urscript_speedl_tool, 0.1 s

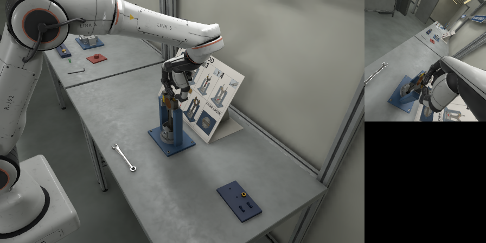R -23 562 850, 0 100 1, -53 0 85, 0, tips 22 51 155, 28 78 157, 9 63 102, -14 59 90, -31 57 82. Base. Camera 778, 0 62 79, 100 0 0

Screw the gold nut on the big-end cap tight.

speedl(in_tool([0.000, 0.000, 0.000, 0.00, 0.00, 0.00]), a=5)
rq_move(255)
set_thumb([0.000, 0.000, 0.000])
set_index([0.000, 0.000, 0.000])
set_middle([0.000, 0.000, 0.000])
set_ring([0.000, 0.000, 0.000])
set_little([0.000, 0.000, 0.000])
set_base([0.000, 0.000, 0.00])
